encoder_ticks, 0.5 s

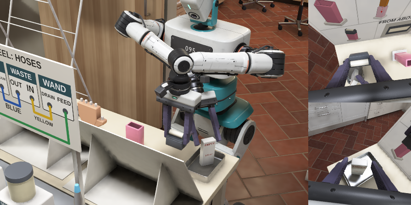R joints 116 -10 -108 97 -110 38 -113, 395 269 103, 35 61 -71, 87 -50 0, 71. L joints 119 34 -108 71 -67 97 -138, 540 245 183, 0 0 -100, 13 -99 0, 58. Torso joints 246. Camera 1399 887 927, -66 -56 -50, -66 76 1
3365,1933,825,3148,796,2476,762,71,3404,2438,824,2860,1283,3155,482,58,246

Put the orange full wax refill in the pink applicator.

3411,1968,863,3168,878,2502,716,71,3405,2438,824,2860,1283,3155,482,48,246
